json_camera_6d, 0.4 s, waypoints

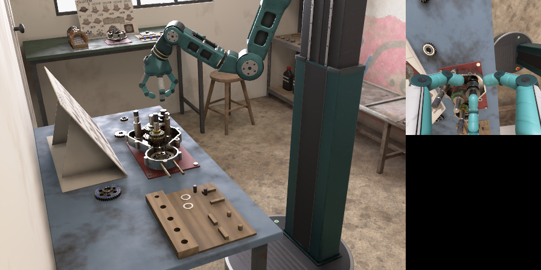R -148 -127 1458, 5 91 42, 95 9 -29, 39, tips 0 -28 137, 24 14 136, -24 14 137. Base. Camera 1451, -3 -90 -43
{"arm": {"position": [-0.148, -0.127, 1.458], "rotation": [0.299, -0.412, 0.860, 0.953, 0.086, -0.290], "gripper": 0.039, "thumb": [0.000, -0.028, 0.137], "index": [0.024, 0.014, 0.136], "middle": [-0.024, 0.014, 0.137]}, "base": [0.000, 0.000, 0.000]}

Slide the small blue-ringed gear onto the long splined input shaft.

{"arm": {"position": [-0.191, -0.170, 1.609], "rotation": [0.567, -0.364, 0.739, 0.823, 0.217, -0.525], "gripper": 0.040, "thumb": [0.000, -0.028, 0.137], "index": [0.024, 0.014, 0.136], "middle": [-0.024, 0.014, 0.137]}, "base": [0.000, 0.000, 0.000]}
